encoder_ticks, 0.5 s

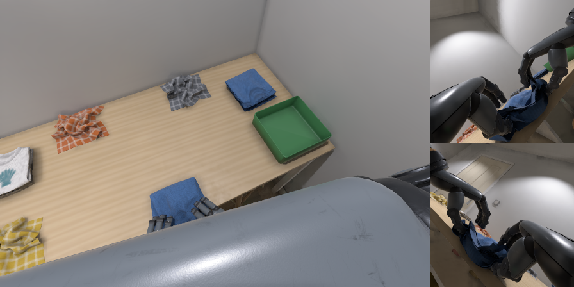R joints 4 44 -94 91 -110 -64 136, 215 5 38, 62 44 -65, 52 39 76, 34, tips 17 21 124, 26 71 124, 6 72 124, -15 70 121. L joints -14 52 -80 92 -113 -75 143, 203 114 43, 73 -23 -64, -62 19 -76, 36, tips 17 -20 124, 26 -73 125, 6 -73 125, -15 -71 121. Torso joints 766. Base. Camera 111 -17 721, 44 -12 -89, -26 -96 0
2091,2544,978,3078,799,1321,3595,34,17,21,124,26,71,124,6,72,124,-15,70,121,1889,2643,1135,3097,761,1196,3672,36,17,-20,124,26,-73,125,6,-73,125,-15,-71,121,766,0,0,2048

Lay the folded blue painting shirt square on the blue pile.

2089,2540,975,3063,794,1313,3606,35,17,21,123,26,72,125,6,72,125,-15,73,121,1887,2637,1133,3081,756,1189,3681,36,17,-21,124,26,-72,125,6,-72,125,-15,-73,121,766,0,0,2048
